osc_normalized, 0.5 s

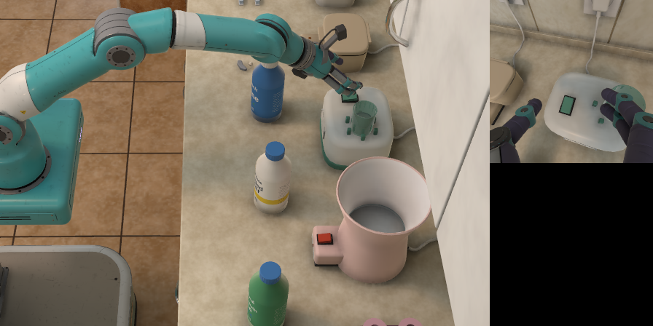R 729 106 177, 73 24 -64, 31 -95 0, 64, tips 0 -40 122, 10 39 123, -10 38 123. Camera 472 -1030 1343, 3 62 -79, 100 -2 3

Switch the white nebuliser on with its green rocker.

[0.080, 0.260, -0.311, 0.023, -0.040, 0.303, -0.21, 0.000, 0.000, 0.000, 0.000, 0.000, 0.000, 0.000, 0.000, 0.000]
